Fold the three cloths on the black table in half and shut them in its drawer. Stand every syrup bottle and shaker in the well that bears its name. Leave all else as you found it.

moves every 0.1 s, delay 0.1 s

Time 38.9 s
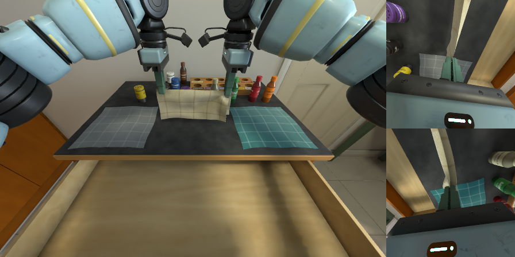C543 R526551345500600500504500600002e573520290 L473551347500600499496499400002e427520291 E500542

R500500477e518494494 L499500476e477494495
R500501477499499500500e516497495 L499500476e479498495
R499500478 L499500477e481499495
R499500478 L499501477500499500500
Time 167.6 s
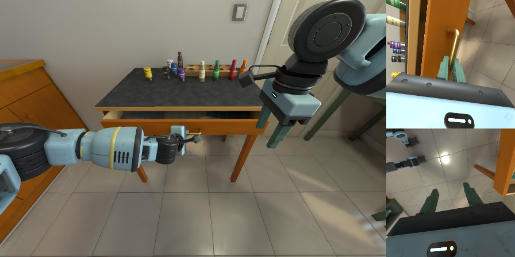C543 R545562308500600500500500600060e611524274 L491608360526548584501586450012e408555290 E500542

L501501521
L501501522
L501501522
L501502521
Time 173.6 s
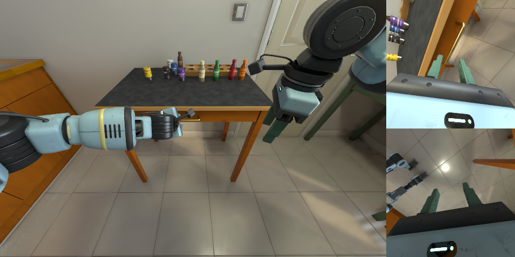C543 R546560311495600507539495592057e615523270 L482594366514556582525578442039e405548290 E500542

R502498503502512502500e504496495 L489488486493487492500
R502498503502512503500 L490487486493487492500
R502497503502513503500 L490486486493487492500
R502498503502513502500 L489486485493487492503
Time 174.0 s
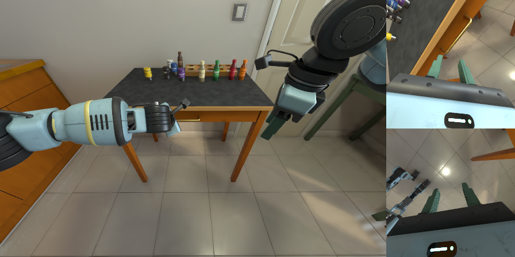C543 R547559312493599512555493583054e617522268 L477588359506563577546567441039e403545289 E500542

R502498503503513502497 L486485484493487492500
R502498503503513502500 L484485482493487492500
R502497503502513502500 L483484481493487492500
R502497503502513502500 L483484481493487492500
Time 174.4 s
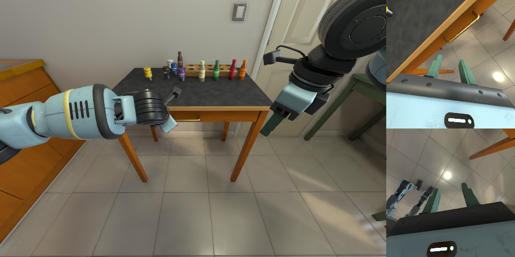C543 R548558313493598518571493570051e618522267 L472582352500571571564554446042e399543287 E500542

R502498503502514502500 L482484481493487492500e488489493
R502498503502514503500 L482484480493487492500
R503498503503513503497 L482483480492487492500
R503497503503513502500 L483483480492487492500
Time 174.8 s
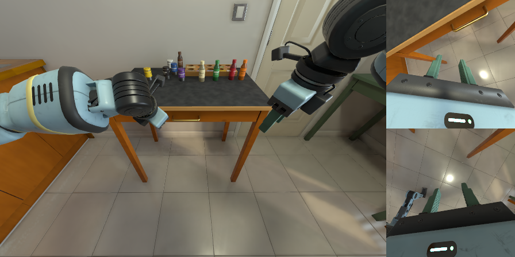C543 R549557314493597522584494554051e618522266 L464575344496578563580540455042e393539284 E500542

R502497503502513502500e501495497 L483483480493487492500
R502498503502513502500 L483484480493487493500
R503498503502513502500 L483484480493487493500
R503498504502513502500 L483483480493487492500
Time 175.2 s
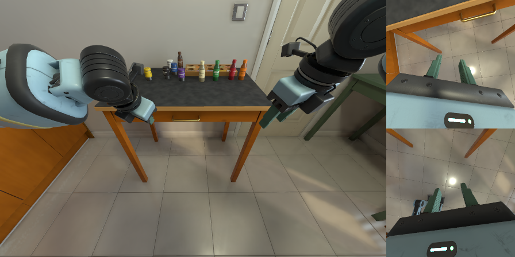C543 R550556316495596527593495536048e619520265 L456568335495585553591526468042e388536280 E500542

R503498504503514502497 L484483480493487492500
R503498503503514502500 L483483481493487492500
R503497503502513503500 L483483480493487492500
R502498502502512503500 L484484481493488492503e487492487
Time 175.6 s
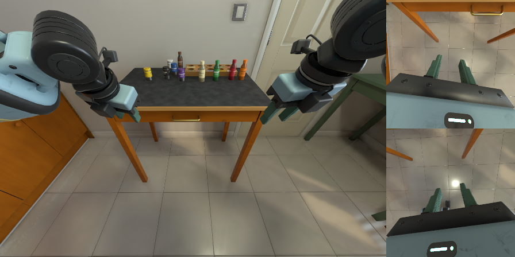C543 R552555317498595531599497516045e619520265 L449560326496590543598511485042e383534276 E500542

R502498502502510502500 L488487485494491494500
R502499502501507501500e500495498 L492491489496493496500
R501499501501504500500 L496495494498496498500
hold
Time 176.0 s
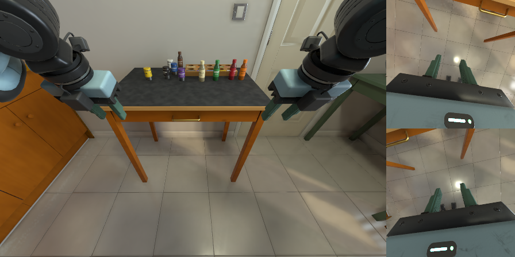C543 R552554318500594534600500501045e619519264 L444554319499594535600501498045e378531272 E500542

hold
L500501501
hold
hold
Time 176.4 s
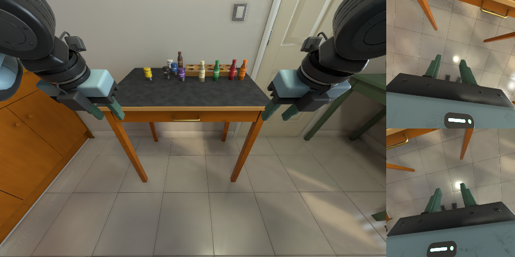C543 R552554318500594535600500500045e619518264 L443554319499594534600501500045e378531271 E500542

hold
R500498500e500503502 L500498500
R500493500e500507505 L500493500e503503504
R500487500e499505507 L500486500e505503505
R500481500e498500506 L501481500e505496504
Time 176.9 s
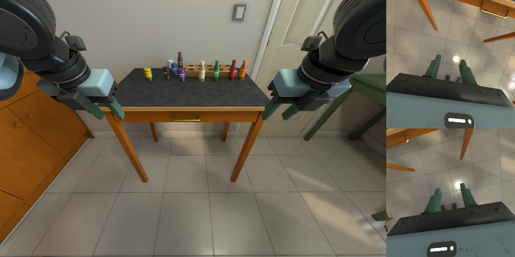C543 R552554318500594534600500500045e619521265 L443554319499594534600501500045e378533272 E500542

R500475500e496497506 L501475500e507491503
R500477500e496495505 L500477499e506491503
R500479500501500500500e497492503 L500479500e504489502
R500482500e498491502 L500483500e503489500
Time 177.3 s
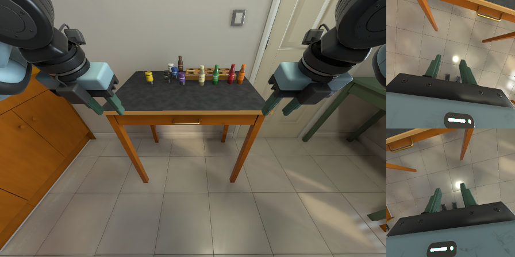C543 R552551320500594534600500500045e617527270 L443551321499594534600501499045e381537276 E500542

R500480500e497489502 L500480500501500500500e503487500
R500480500e497488502 L500479500e503486500
R500480500e497487501 L500480500e504485500
R500478500e497486501 L500478500e504483500
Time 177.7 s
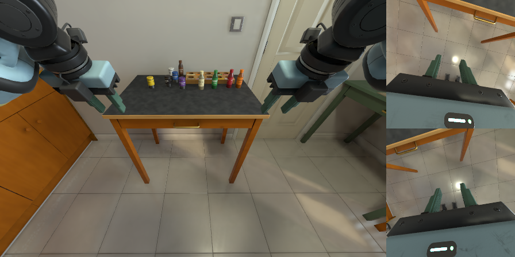C543 R553551322500594535600500500045e616531273 L443551323500594535600501499045e382540279 E500542

R500480500e497486501 L500480500e503483499
R500479500e496486501 L500479500e503483499
R500481500e497487500 L500481500e503485499
R500483500e497489500 L500483500e504487499
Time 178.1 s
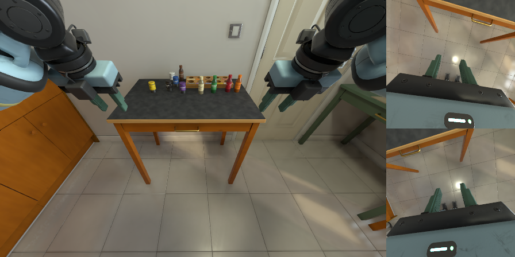C543 R553552325500594535600500500045e615534276 L443552326500594535600501499045e384542281 E500542

R500481501e496489500 L500481500e504486498
R500483501e496489499 L500483500e504485497
R499490501e496493499 L500490501499500500500e502488496
R499498501499500500500e495503502 L500498501
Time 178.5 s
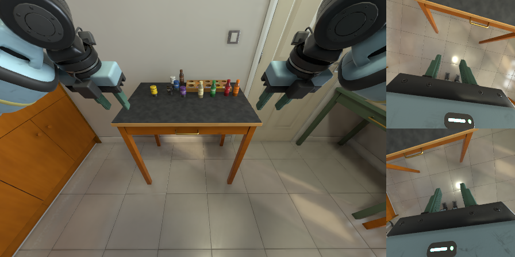C543 R553554330500594535600500500045e613540280 L443554330499594535600501499045e386546284 E500542

R500502500e496507503 L500502501
Re498504502
L500497500500500500500
hold
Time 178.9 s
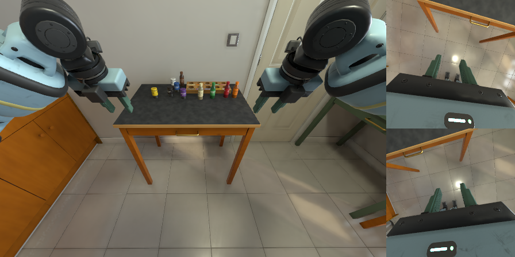C543 R553557331500594534600500500045e612544282 L443557332500594534600501499045e386548285 E500542

R500499500
B502500500
B507499500
B514498500
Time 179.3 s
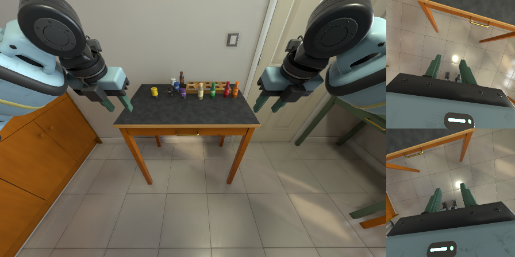C543 R552557331500594534600500500045e612544282 L443557332500594534600501499045e386548286 E500542

B521497500
B528496500
B534496500
B540495500
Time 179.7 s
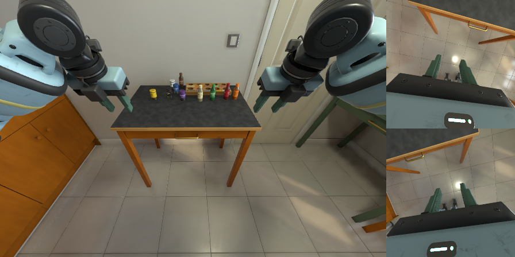C543 R552557331500594535600500500045e612544283 L443557332500594534600501499045e386548286 E500542

B545494500
B550493500
B555493500
B559492500
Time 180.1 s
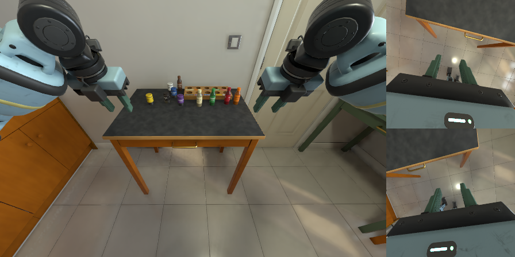C543 R553557331500594534600500500045e612544282 L443557332500594534600501499045e386548286 E500542

B563492501
B566491501
B568491500
B570491500
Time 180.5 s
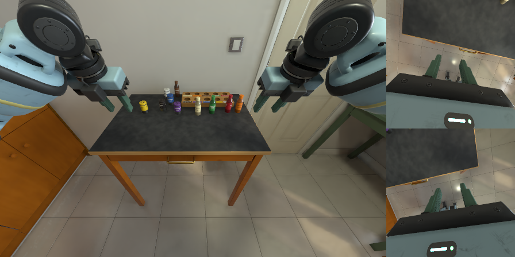C543 R553557331500594534600500500045e612544282 L443557332500594534600501499045e386548285 E500542

B572491500
B572490500
B572490500
B572490500
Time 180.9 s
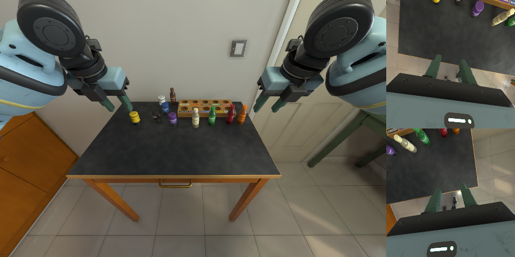C543 R553557331500594534600500500045e612544282 L443557332500594534600501499045e386548285 E500542

B571491500
B569491500
B566491500
B563492500
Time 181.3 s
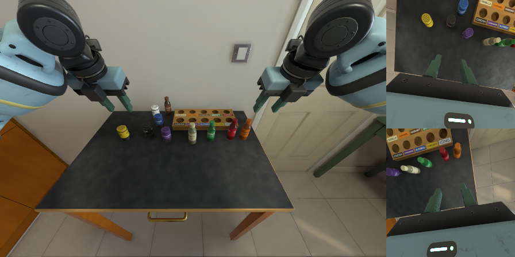C543 R552557331500594534600500500045e612544282 L443557332500594534600501499045e386548285 E500542

B560492501
B556493501
B551493500
B546494500
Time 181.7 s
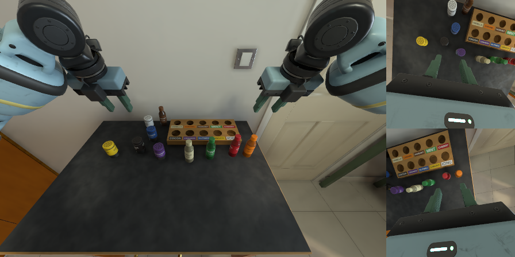C543 R552557331500594534600500500045e612544282 L443557332500594534600501499045e386548285 E500542

B540494500
B534495500
B528496500
B522498500
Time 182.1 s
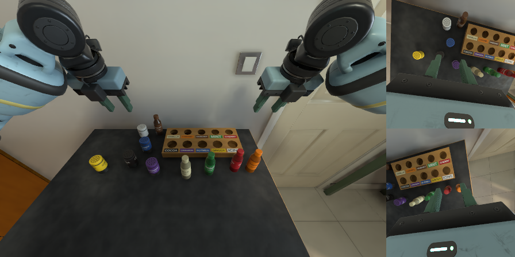C543 R552557331500594534600500500045e612544282 L443557332500594534600501499045e386548285 E500542

B516498500
B509499500
hold
hold
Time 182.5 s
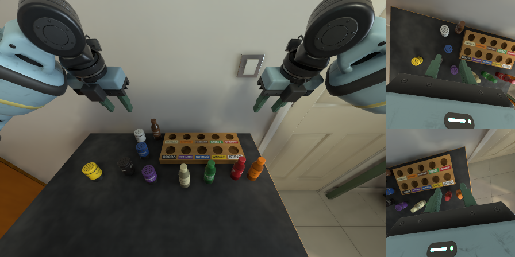C543 R553557331500594534600500500045e612544282 L443557332500594534600501499045e386548285 E500542

hold
hold
hold
hold
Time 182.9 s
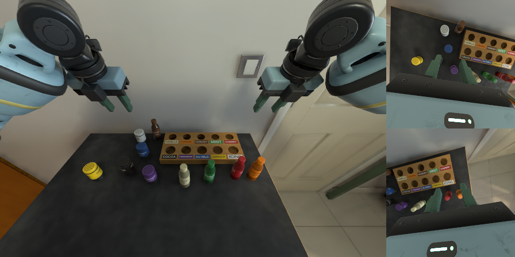C543 R552557331500594534600500500045e612544282 L443557332500594534600501499045e386548285 E500542

hold
L501504504e497497498
L503510509500500500503e497494498
L504517515e497492498
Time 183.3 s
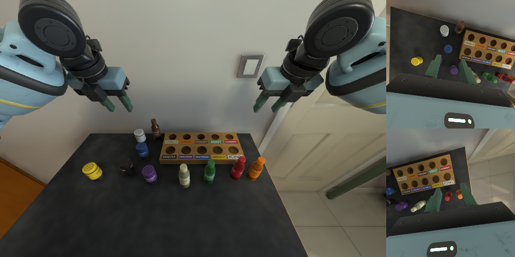C543 R552557331500594534600500500045e612544282 L443557333500594534600501499045e385547285 E500542

L505521520500500500505e499492499
L506523522e501492500
L506523522e503497502
L506524522e505505504
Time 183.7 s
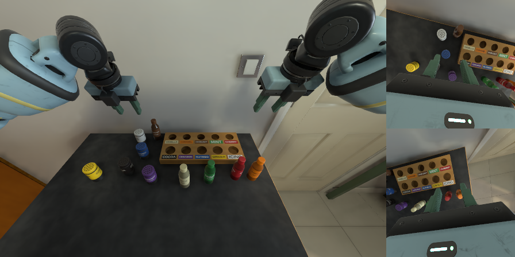C543 R552557331500594534600500500045e612544282 L446566341499594534600501499050e385544285 E500542

L506524522500500499503
L506523522
L506524521
L506524521
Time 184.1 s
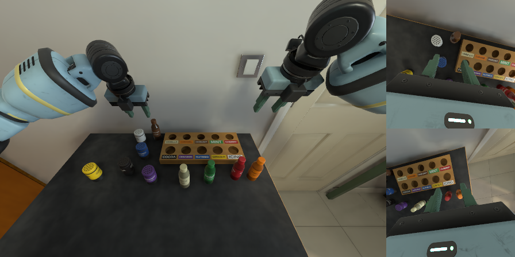C543 R552557331500594534600500500045e612544282 L448576350500594534600500499053e389547287 E500542

L506524521501500500503
L505525519
L503527517
L502528515
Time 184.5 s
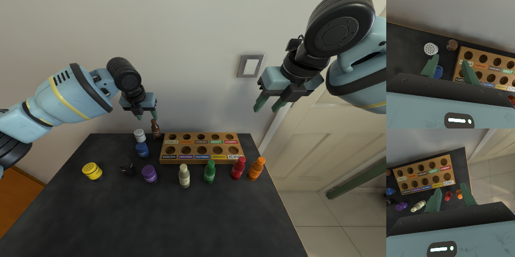C543 R552557331500594534600500500045e612544282 L451587359500594534600500500056e394552290 E500542

L501528512
L501523509e504507501
L500516506
L500508503
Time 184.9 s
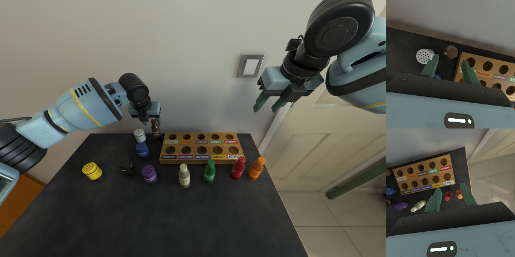C543 R552557331500594534600500500045e612544282 L451598365500594534600500500056e397557292 E500542

hold
hold
hold
L499502501
L499506502
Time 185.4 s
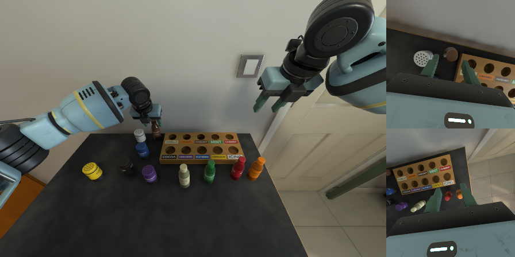C543 R552557331500594534600500500045e612544282 L451600365500594534600500500056e398558292 E500542

L500511504
L500514505
L500515506500501500500
L500515506
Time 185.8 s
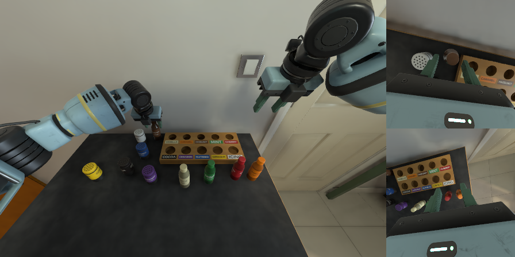C543 R553557331500594534600500500045e612544282 L451605367500594534600500500056e399559292 E500542

L501515505
L500514506
L500511505
L500508503
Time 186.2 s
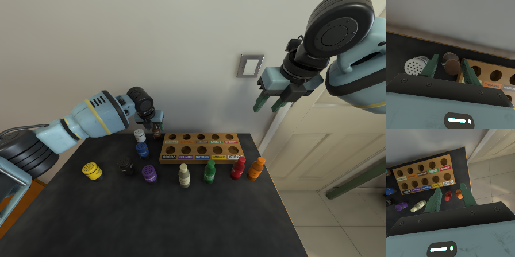C543 R553557331500594534600500500045e612544282 L451611369500594534600500499056e401562292 E500542

L500504501
hold
L500500500
hold
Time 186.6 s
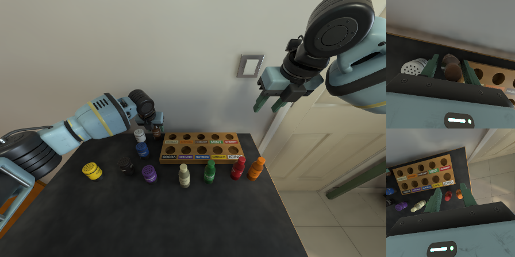C543 R552557331500594534600500500045e612544282 L451613370500594534600500499056e401564292 E500542

L500500500500500500495
hold
L500500500500500500495
hold
L500500500500500500495
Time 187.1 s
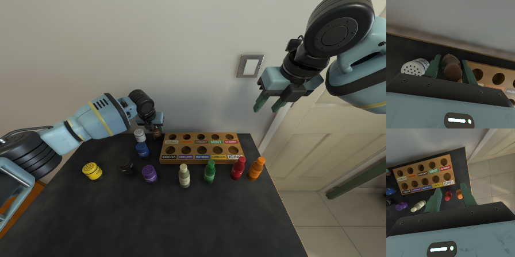C543 R552557331500594534600500500045e612544282 L451613370500594534600500499046e401564292 E500542

hold
L500500500500500500495
hold
L500500500500500500495
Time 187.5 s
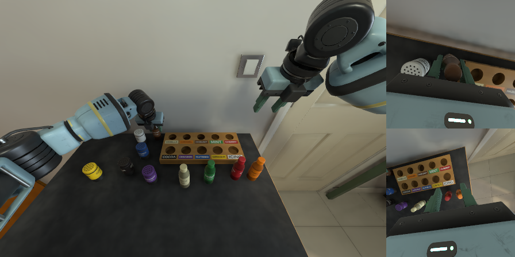C543 R552557331500594534600500500045e612544282 L451613370500594534600500499037e401564292 E500542

hold
L500500500500500500495
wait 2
L500494500500500500504
L500488500
L501479500
L502474500
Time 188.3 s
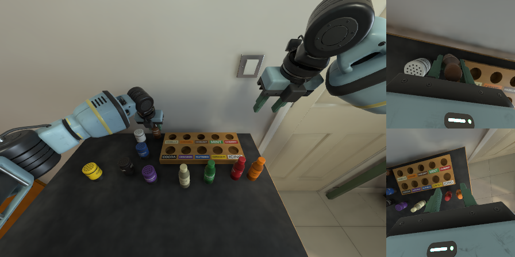C543 R553557331500594534600500500045e612544282 L451610370501594534600500499037e401563292 E500542

L505475499e502485503
L511480498
L518489497
L524496496
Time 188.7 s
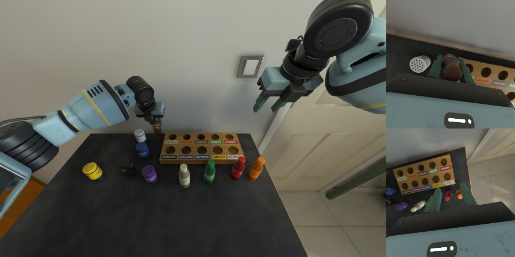C543 R552557331500594534600500500045e612544282 L455601370501594534600500499037e402558294 E500542

L527499495
L528498495
L529499495
L529499495
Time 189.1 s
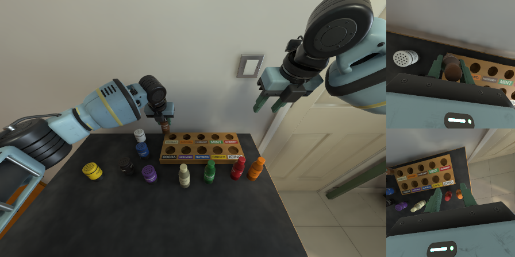C543 R553557331500594534600500500045e612544282 L466600368500594534600500499037e409558296 E500542

L529500494
L528500495e519497505
L528500495e520496505
L528499496
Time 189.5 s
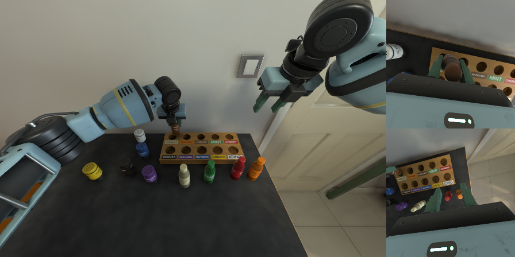C543 R552557331500594534600500500045e612544282 L479600365500594534600500499037e417557299 E500542

L528502497
L528504498
L529505499
L528504500
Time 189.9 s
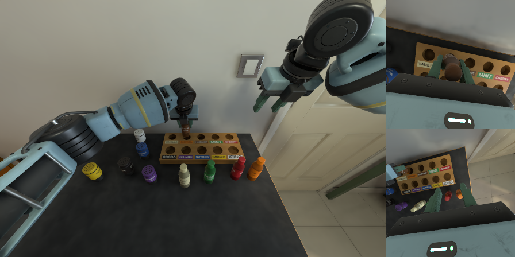C543 R552557331500594534600500500045e612544282 L491602364500594534600500499037e427557300 E500542

L522504500
L515502500
L507501500
hold
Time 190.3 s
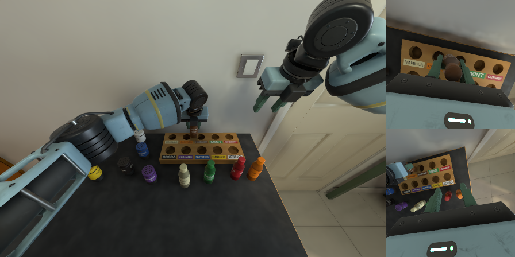C543 R552557331500594534600500500045e612544282 L499603364500594534600500499037e436558300 E500542

hold
hold
L503500499
L506500499
L510501500
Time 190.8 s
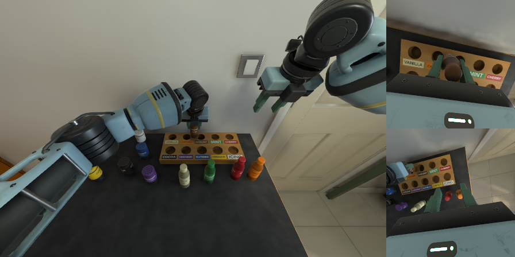C543 R552557331500594534600500500045e612544282 L500603364501594534600500499037e437558300 E500542

L512501500501499501500
L514502500
L514501500
L511501500
